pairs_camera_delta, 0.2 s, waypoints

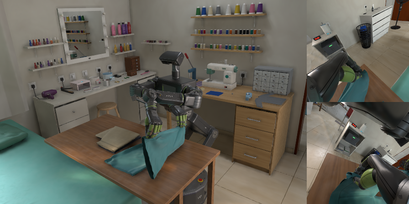R 201 153 1602, 18 98 10, 46 0 -89, 2, tips 14 30 124, 21 46 124, 2 48 126, -13 49 123, -27 49 109. L -30 175 1241, -26 96 11, -51 -23 83, 0, tips 12 -37 126, 19 -51 126, 4 -51 125, -13 -47 122, -28 -49 110. Base. Camera 1644, -5 -94 -34

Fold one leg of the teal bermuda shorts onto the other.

R: position x=+0 y=+13 z=+6 rotation rx=+0.1 ry=+0.1 rz=-0.1 grip=-2 thumb thumb_x=+4 thumb_y=+27 thumb_z=-10 index index_x=-2 index_y=-14 index_z=-7 middle middle_x=+3 middle_y=-9 middle_z=-5 ring ring_x=+0 ring_y=-2 ring_z=-1 little little_x=+0 little_y=+0 little_z=+0 | L: position x=-4 y=+11 z=+9 rotation rx=-0.2 ry=-0.2 rz=-0.1 thumb thumb_x=+7 thumb_y=-34 thumb_z=-15 index index_x=+0 index_y=+18 index_z=-8 middle middle_x=+0 middle_y=+8 middle_z=-4 ring ring_x=+0 ring_y=+0 ring_z=-1 little little_x=+0 little_y=+0 little_z=+0 | base forward=+0 left=+0 turn_left=+0.0
